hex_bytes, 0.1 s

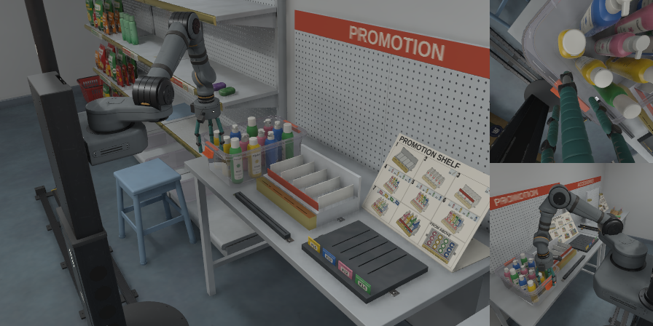R -177 809 1748, 1 100 2, 86 -2 50, 81. Base. Camera 944, -2 45 89, 100 5 0

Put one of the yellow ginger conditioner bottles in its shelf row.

80280F74E8008008005F2800800800
